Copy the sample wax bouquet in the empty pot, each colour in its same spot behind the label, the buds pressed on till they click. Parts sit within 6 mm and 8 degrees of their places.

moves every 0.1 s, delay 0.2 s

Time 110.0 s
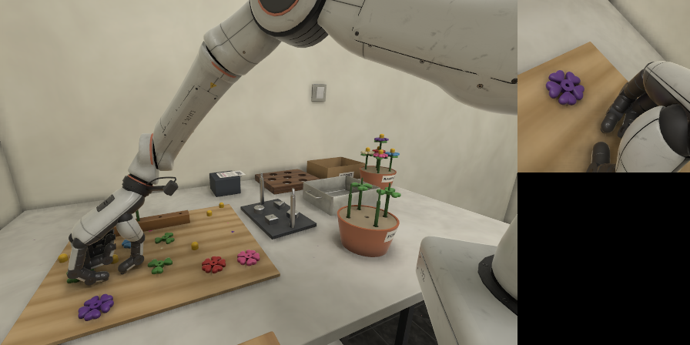C515 R418587359500600500422500437003t525547654i526583656m509562605r486557594l470556585e513465339

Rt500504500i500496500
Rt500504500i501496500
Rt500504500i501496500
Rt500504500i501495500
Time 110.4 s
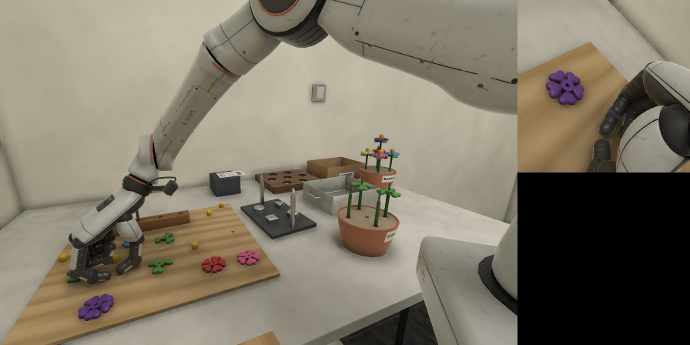C515 R418587359500600500422500437000t525552655i526579656m509562605r486557594l470556585e513465339

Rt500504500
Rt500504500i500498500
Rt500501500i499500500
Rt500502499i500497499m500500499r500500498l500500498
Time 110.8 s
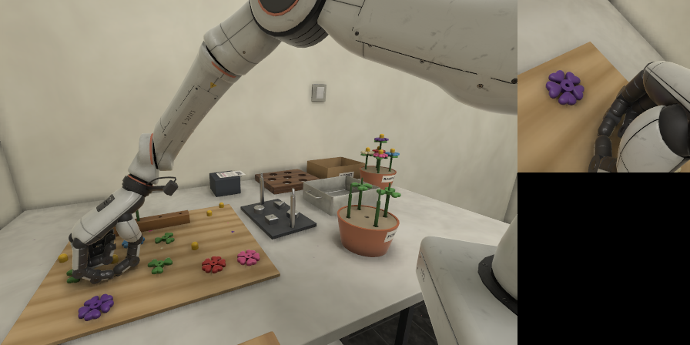C515 R418587359500600500422500437000t525556655i527575657m509562605r486557594l470556585e513465339

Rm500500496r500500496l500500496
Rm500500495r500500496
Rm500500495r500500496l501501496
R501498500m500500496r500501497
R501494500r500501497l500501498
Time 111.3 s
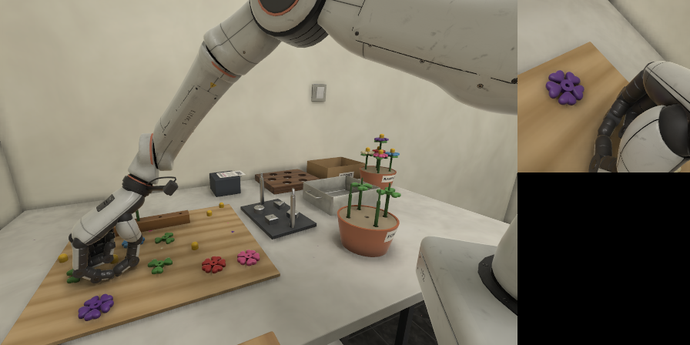C515 R418587359500600500422500437000t524556655i527574657m509562601r486557590l470556581e513465339

R501488500
R499478500t500498499i499503499m500500501r499500501l500500501
R496471500500502500500t500489500i498513500m500500503r499500503l500500502
R486474502500507500500t500484500i498519500m500500507r500498504
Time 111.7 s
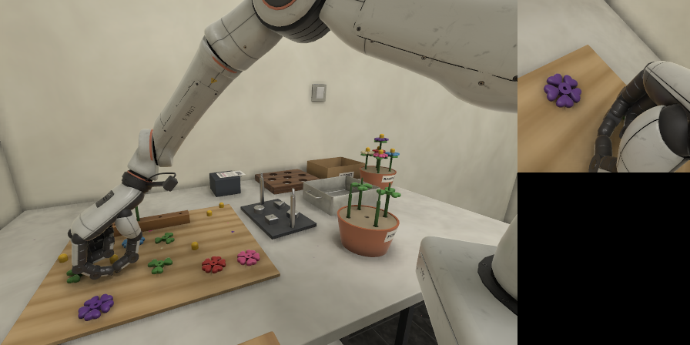C515 R418584359500600500422500437000t524556655i527574657m509562598r486558587l470557579e514464339

R477483504500512500500t500486500i498517500m500499505r500499504l500500502
R477492503500515500500t500492500i499509500m500500503r500500503l500500502
R482496503501516500500m499500502r500501502l500500502
R484497503501516501500r500501502l501500502
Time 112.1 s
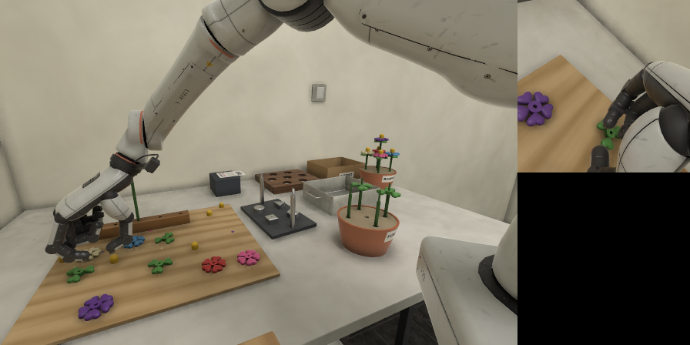C515 R410575360500600499415500448015t524541655i524593656m509561604r486556591l469557581e514461337

R483498503501516501500l501499501
R483499503501515501500r500500501l501499501
R484499503501512501500i500499500
R488499502501509501500l500499501
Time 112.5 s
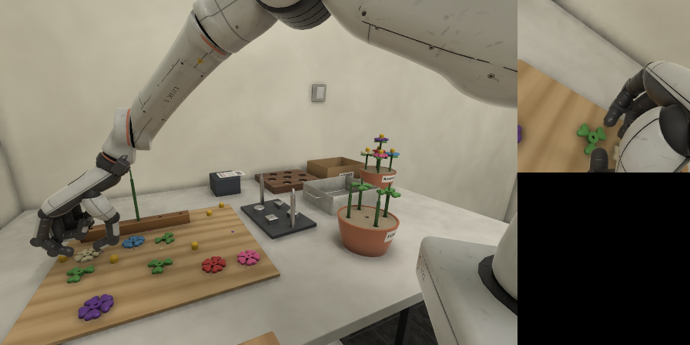C515 R402574361501600499405501470018t524539655i524595656m509561606r486557594l470556584e513461334

R493499501501505501500
R498499500501502501500
hold
hold
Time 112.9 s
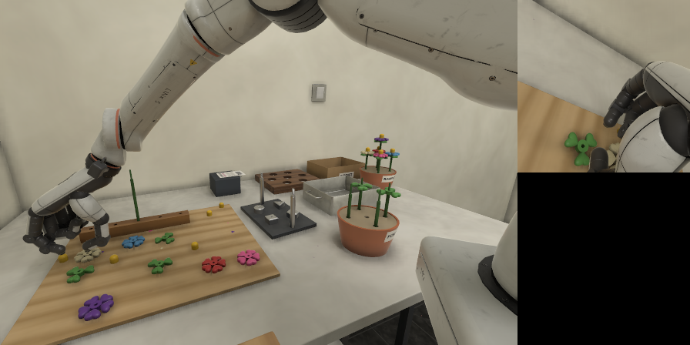C515 R397574361501600500402500481017t524539655i524594656m508561606r486557594l469555585e511462332

hold
R502502497
R503506492500501500500
R503512486500502500500
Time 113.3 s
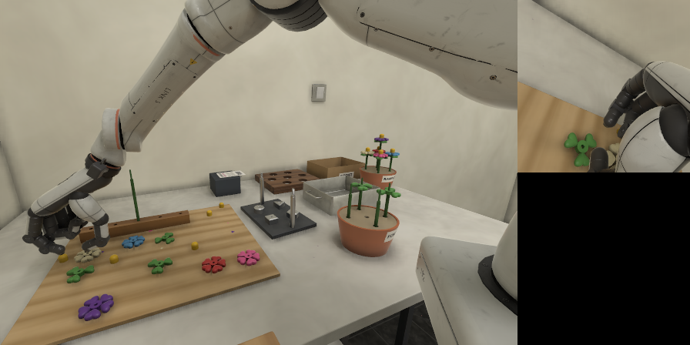C515 R397574361500600500402500481017t524539655i524594656m508561606r486557594l469555585e511462332

R503517484
R503521488500501500500
R502522496
R501517500
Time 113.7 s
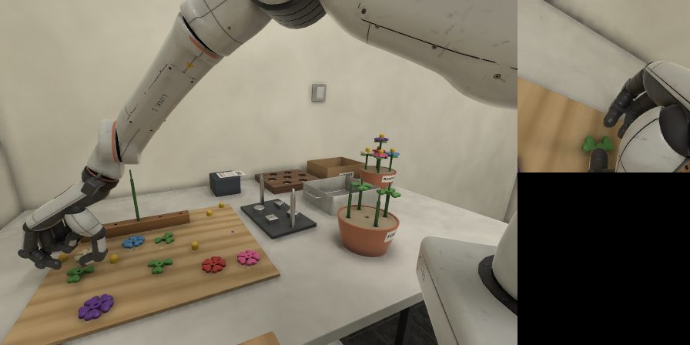C515 R399581356501600500401500483017t524539655i524594656m508561606r486557594l469555585e510461330

R501510500500500501500
R501503500
hold
hold
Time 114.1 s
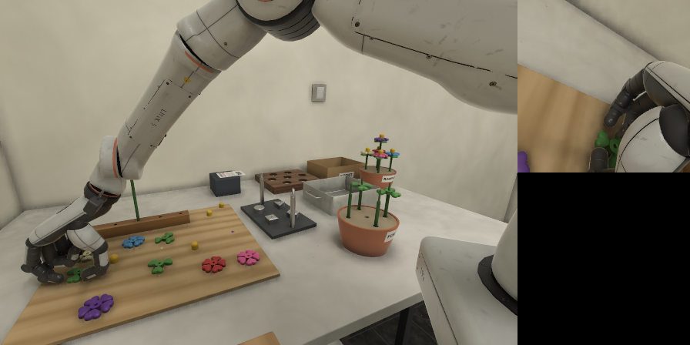C515 R399587355500600500401500484017t524539655i524594656m508561606r486557594l469555585e508465331

Rt500503500i500497500
Rt500505500i500495500
hold
Rt500503500i501495500
Rt500502500i501495500
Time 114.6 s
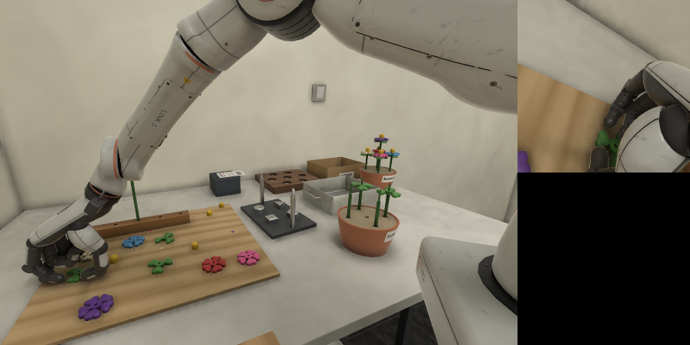C515 R399587355500600500401500484014t524541655i524592656m509561605r486557594l469555585e508465331

Ri501495500
Rt500502500i500495500
Rt500503500i500495500
Rt500504500i500495500
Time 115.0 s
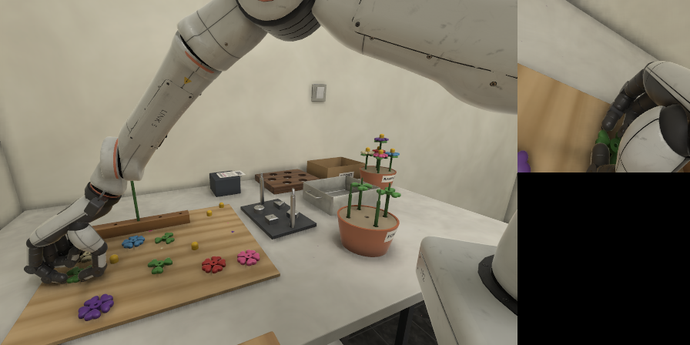C515 R399587355500600500401500484008t524545655i526587656m509561605r486557594l469555585e508465331

Rt500501499i500499499m500501500
Rt500503498i500497498m500501497r500500497l501501498
Rm500500495r500500496l501501496
Rt501504499i501496499r500500496
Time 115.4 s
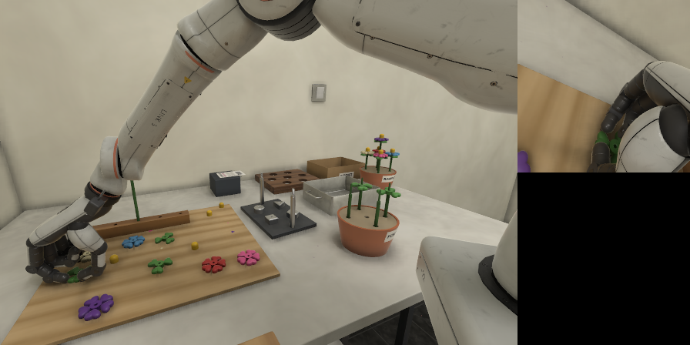C515 R399587355500600500401500484005t524546655i525584657m509561605r486557594l469555585e509465331

Rm500500495r500500496l500501496
Rm500500496r500501496l500501497
Rm500500496l500501497
hold
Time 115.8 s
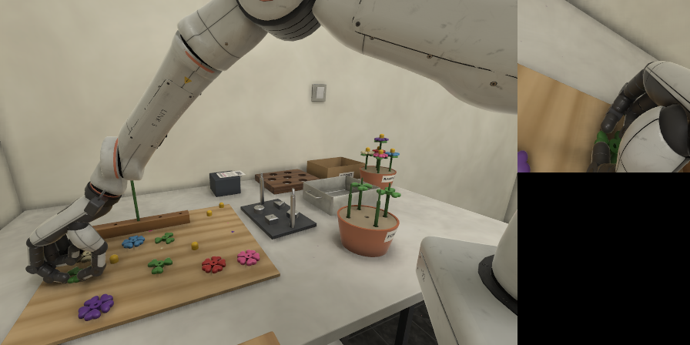C515 R399587355500600500401500484004t525546655i526583656m509562599r486557589l470557580e509465331

R501499500m500501499r500501498
R501494500r500501499
R501487499m500500501
R500477496t500505498i500495498
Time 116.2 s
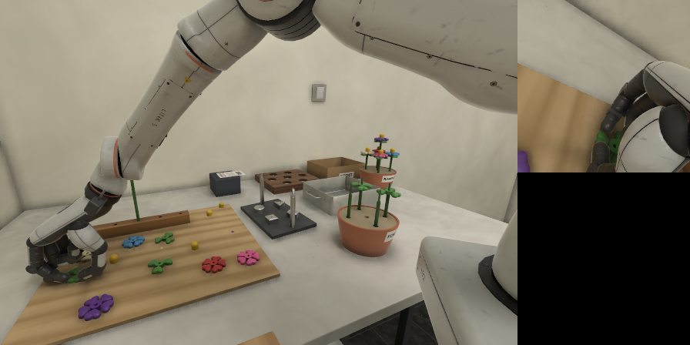C515 R399587355500600500401500484004t525547655i526583656m509562596r486558586l469557577e509465331

R500474491i501494498m500500499
R499489484t500506498r499501499l501500499
R498507480i501493497m500501498r499501498
R499516486t501508497i501492496m500501498r499501497l500501498
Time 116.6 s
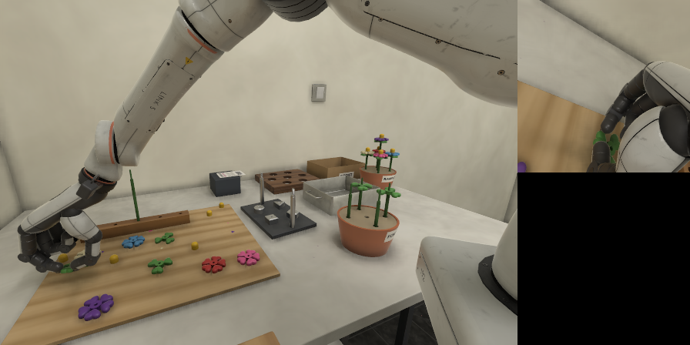C515 R398578353499600500401499484004t525547655i526583657m509562596r486558586l469557577e511460329

R500513495i501491496m500501497l500501498
R501509499t501509496r500501497l500501498
R501507500t501510496i502490495m500500497l501500498
R501505500r500502498
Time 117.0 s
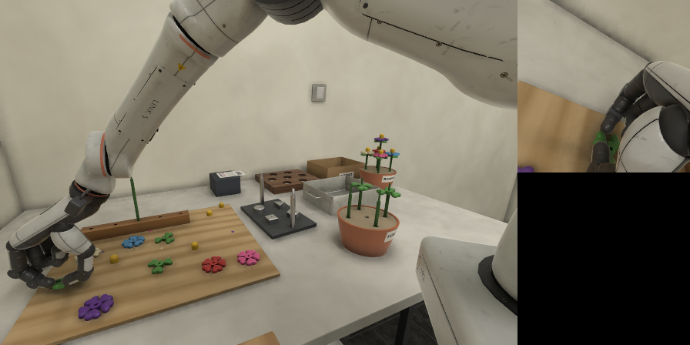C515 R398584348500600500401500484004t525547655i525583657m509563593r485559583l469558575e509461327

R501503500t501508497i502492496r500501499l500500499
Rt500503499i500497499m500500501l500500501
Rt500499500i500501500r500499501
Rt500498500i500502500l500500501
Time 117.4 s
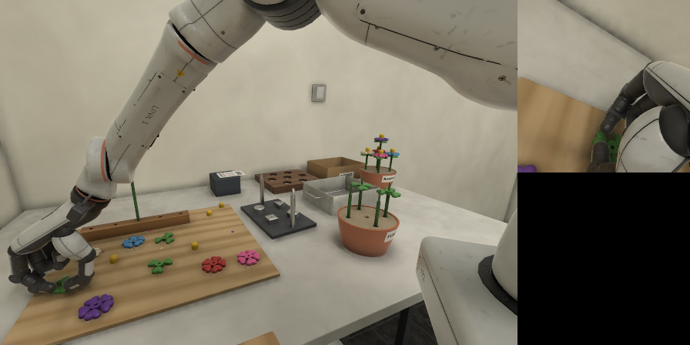C515 R398587348500600500401500484004t525547655i526583657m509563591r486561581l469559573e508463327

Rt500497500i500503500
Rt500496500i499506500m500500503r500499502l501499502
Rt499491500i498510499m500499508r500497504l501499502
Rt500494499i499508499m500500509r500496505l502497505
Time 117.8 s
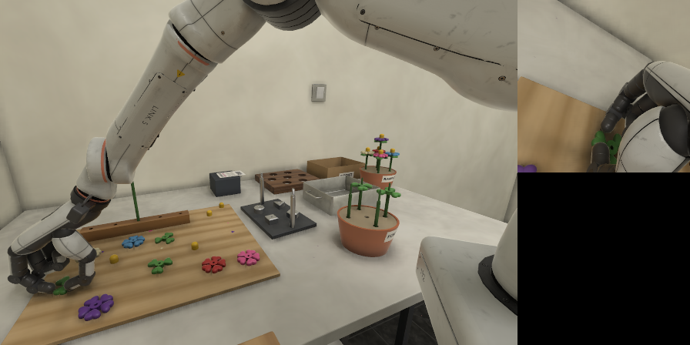C515 R398587348500600500401500484007t524545655i525585657m509563592r486560582l468558574e508463327

Rt500497500m500500508r500497505l501497505
Rm500499506r500500503l501497504
Rm500500503r500500503l500500503
Rm500500502r500500503l501500502
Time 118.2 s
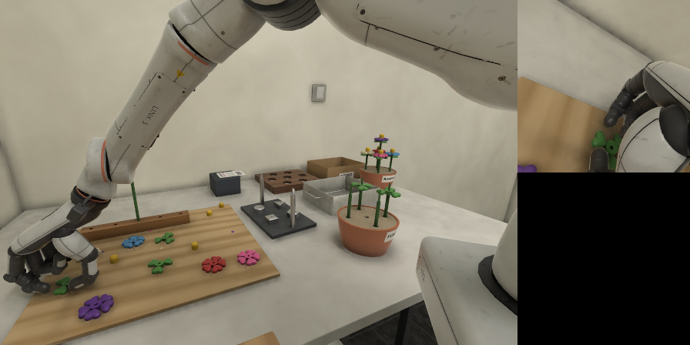C515 R398587348500600500401500484018t524539655i524594656m509563602r486555588l470555580e508463327

Rr500500503l501500502
Rm500500501l500500502
Rr500501502l500501502
R501498500
R501493500
R501486500500501500500t500497500i500503500
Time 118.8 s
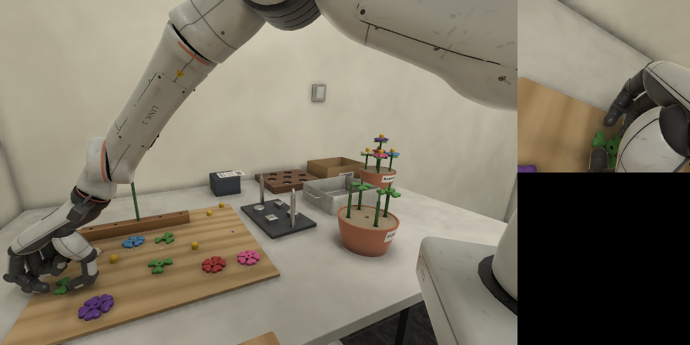C515 R398587348500600500401500484017t524539655i524594656m509562605r486556592l470555584e508463327

R502478500500504500500t499495500i499505500
R501474500500507500500
R501478501499507499500
R501485502497506498500
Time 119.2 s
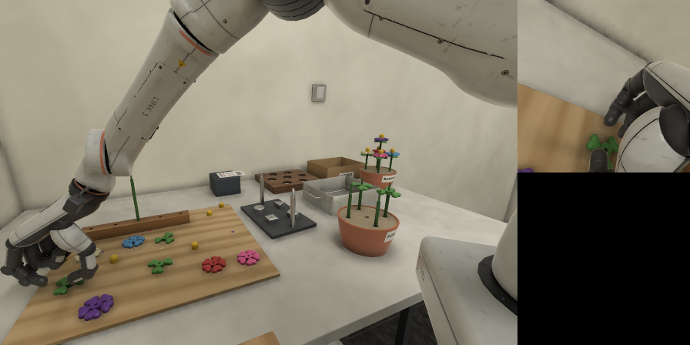C515 R398581348500600500401500487021t524537655i524597656m509562605r486557593l470555585e510459326

R500488502496506497500
R500487502496507497500
R501486501496507497500
R501486502496507497500
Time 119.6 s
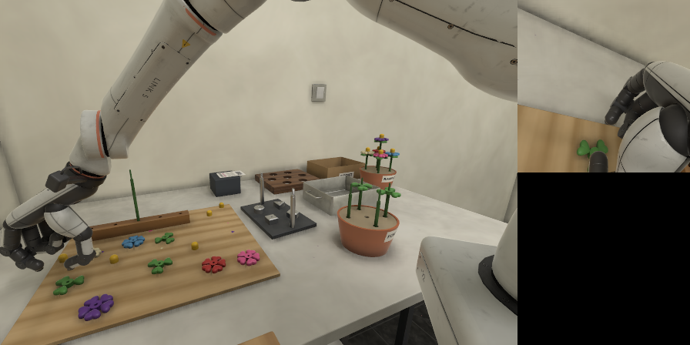C515 R398574348502600496400502497025t523534655i523599656m509562605r486557593l470555585e512455325

R501487502497508497500
R501487502497509497500
R500487501497510496500
R500488502497511495500
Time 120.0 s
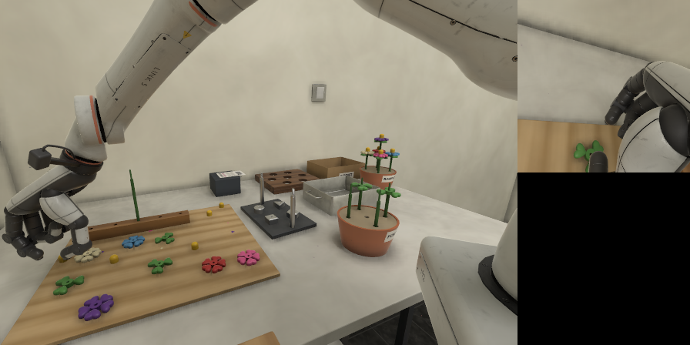C515 R398568349506599489401507509025t523534655i523599657m509562605r486557593l470555585e513454324

R501490501497511495500
R501490501498512495500
R500489501498514495500
R501489501499515495500
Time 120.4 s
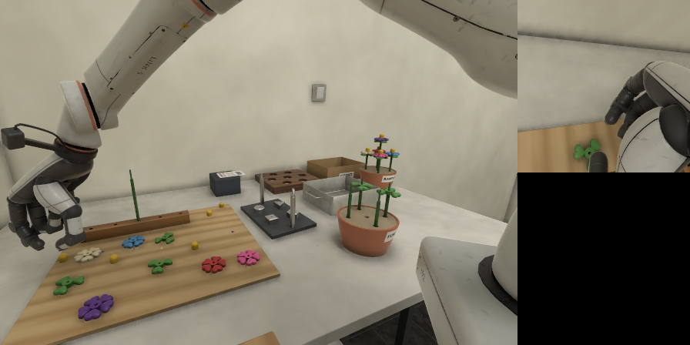C515 R398564349510598483404514524025t523534655i523599657m509562605r486557593l470555585e513453323

R501489501500515495500
R501490501501516496500
R501499501502517495500
R502509501502516494500
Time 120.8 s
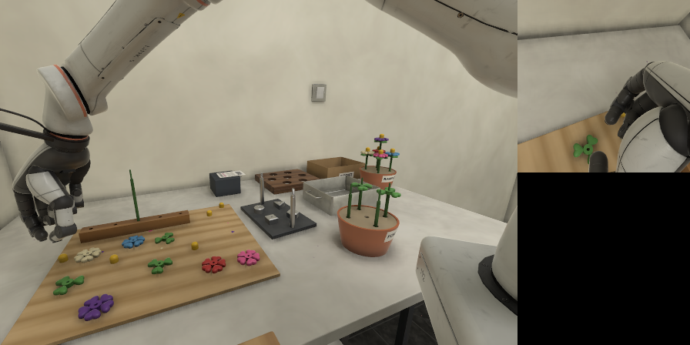C515 R398559349513597478413522545025t523534655i523599657m509562605r486557593l470555585e512453321

R502514500503516495500
R501512500504517496500
R501509499505516497500
R502508499505516498500
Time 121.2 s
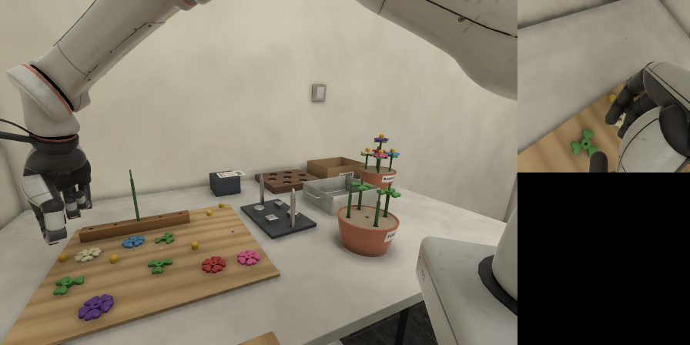C515 R398562350514596477430526567025t523534655i523599656m509562605r486557593l470555585e510455319

R502508499506515499500
R502509499507514499500
R502510499507513500500
R502510498507511500500
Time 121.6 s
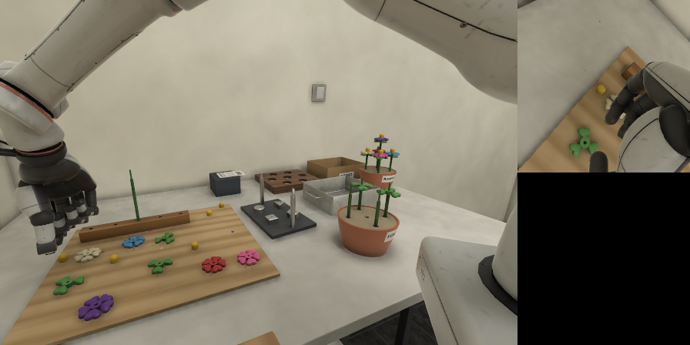C515 R398566350510597480450522584025t523534655i523599656m509562605r486557593l470555585e507458315

R503510498506510500500
R502510498506510501500
R502509499507510502500
R502508499507509502500
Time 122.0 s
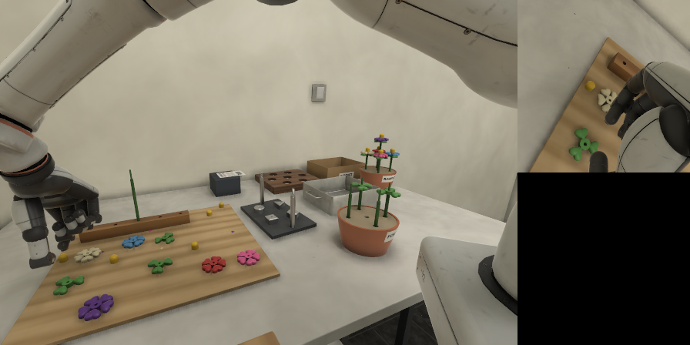C515 R399570350506599488467514593025t523534655i523599656m509562605r486557593l470555585e504461312

R502506498506508502500
R502503499506507502500
R502501499504504502500
hold
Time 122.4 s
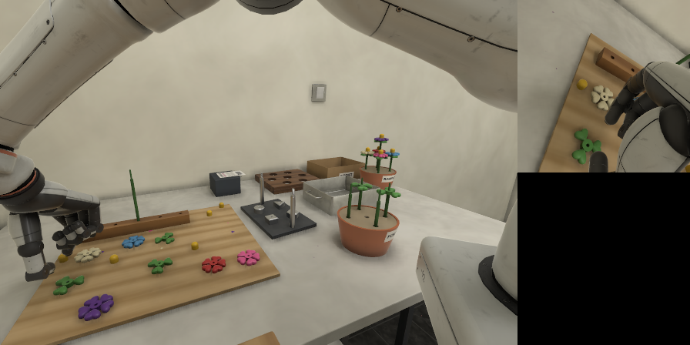C515 R399574350502600497481504598025t523534655i523599656m509562605r486557593l470555585e502464308

hold
hold
hold
hold
hold
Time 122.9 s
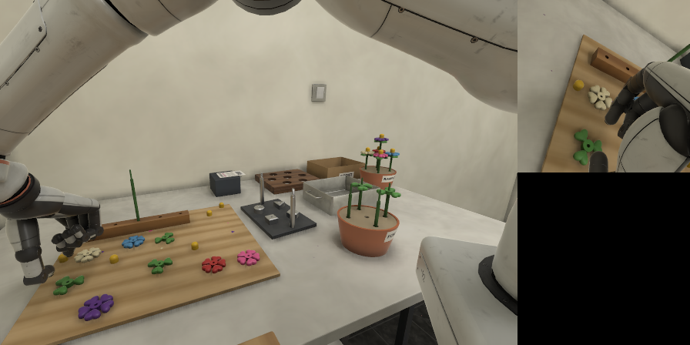C515 R399574350500600500484500599025t523534655i523599656m509562605r486557593l470555585e502465307

R502499501
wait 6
R502502500500501500500
R502506499500503500500
R502513498500507500500
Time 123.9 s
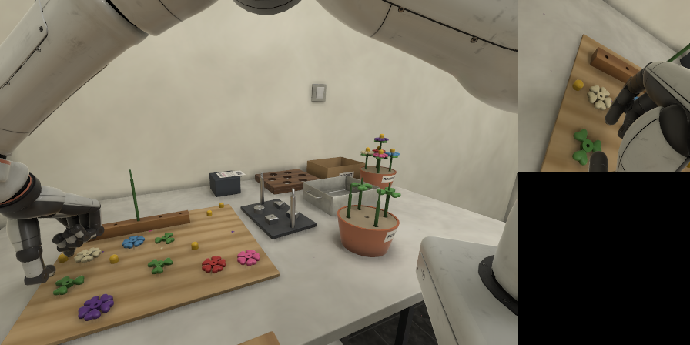C515 R399574350500600500484500599025t523534655i523599656m509562605r486557593l470555585e502464307

R503518498500509500500
R503521499500506500500
R502520500
R501515500
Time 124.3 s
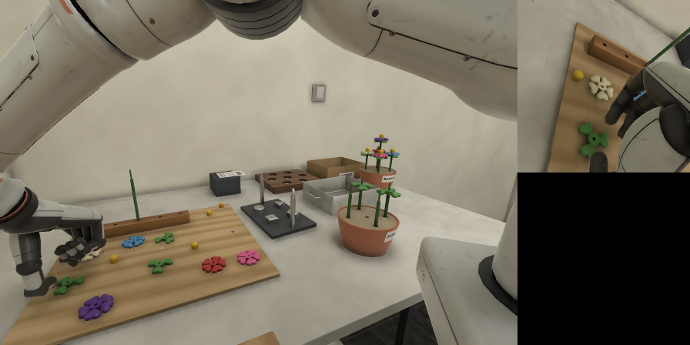C515 R400581350500600500494500600025t523534655i523599656m509562605r486557593l470555585e499470307

R501509500
R501503500
hold
hold
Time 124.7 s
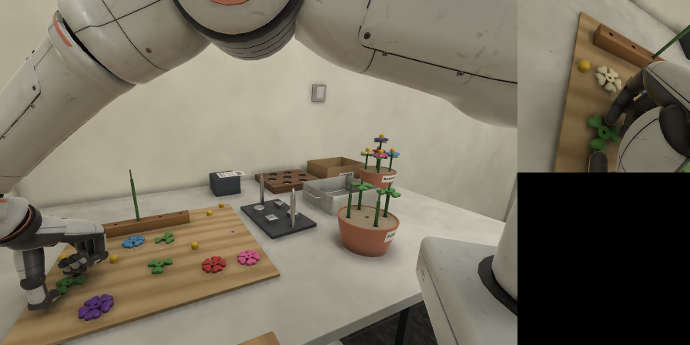C515 R400587350500600500495500600025t523534655i523599656m509562605r486557593l470555585e498475307

Rt501507500i500497500
Rt501509499i501495500
hold
Rt500502500i500495500
Rt500495500i499500500
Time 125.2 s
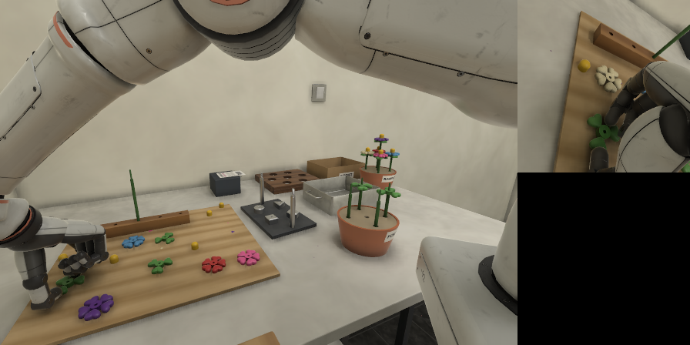C515 R400587350500600500495500600016t524541655i524596656m509562605r486557593l470555585e498475307

Rt500497499i500498499m500500499l500500499
Rt500500499i501497498m500500496r500501497l500501497
Rt500504499i501495498m500500495r500500496l501501496
Rt500502501i500499501m500500502r500500501l501500501
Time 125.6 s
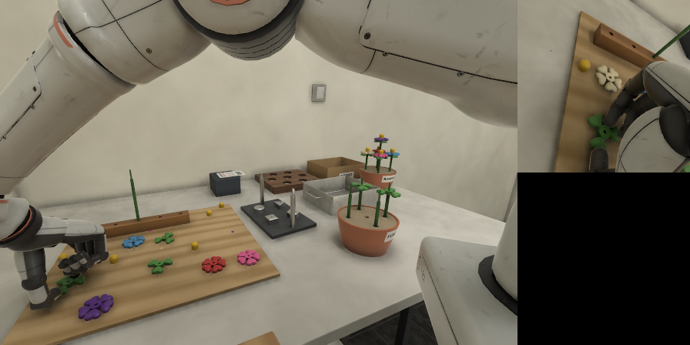C515 R400587350500600500495500600017t524539654i524594656m509562604r486557593l470555584e498475307

Ri499501501
Rt500503500i500499500m500500502r500501501l500500501
R501499500t500504499i500497499m500500495r500500496l500500497
R501494500t500503499m500500495
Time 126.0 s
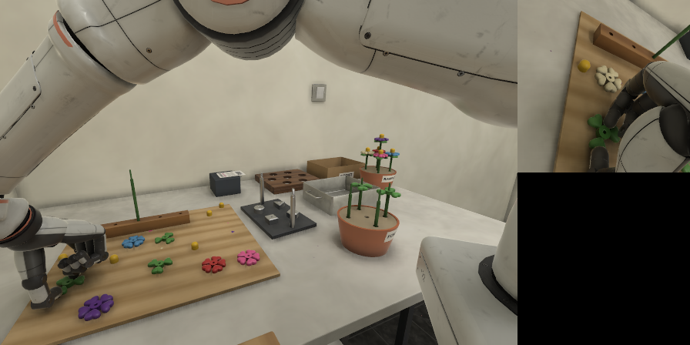C515 R400587350500600500495500600015t524541655i524593656m509562605r486557593l470556584e498475307

R502486501t501504499i501496499m500500495r500500496l500501496
R507476503497497498500t501504498i501495498m500500496r500500496l501501497
R514470505494493495500t501505498m500500496r500501496l501501497
R525467509493492492500t500506497i500495498m500500496r500501496l500501497
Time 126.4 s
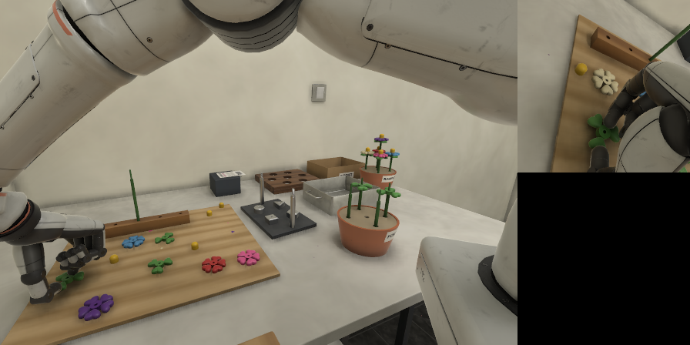C515 R400584350500600500494500600014t524541655i525592656m509562599r486557588l470556580e498473306

R535466512492492491500m500500496r499501496l500501497
R539467512491492492500t500506498i501495499m500500496r499501496l500501497
R541467513491492492500m500501496l500501497
R540468512491491492500
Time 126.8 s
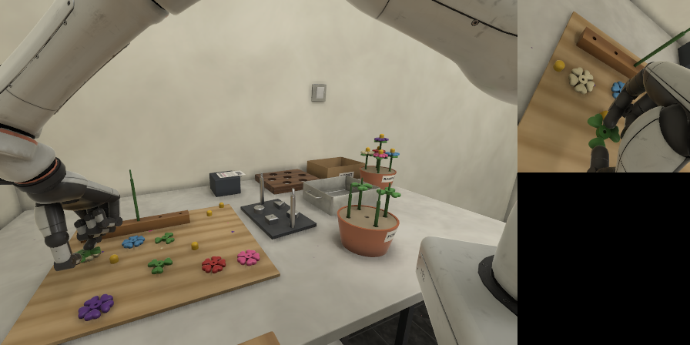C515 R412570353512599490483512598014t524541654i525591656m509562593r486558583l470558576e505459310

R540467512490490493500m500502498r500502498l500501498
R540468512489488495500
R541469513489487496500
R543471513489487496500m500500499r499502499
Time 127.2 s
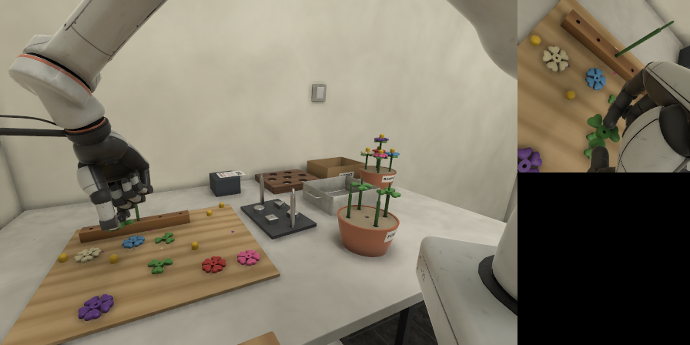C515 R430556358524595480470527592015t524541655i525591656m509564590r486559580l469559573e518443315

R544474513489486497500
R546477513489485499500
R547480513489485500500
R549483513489485501500
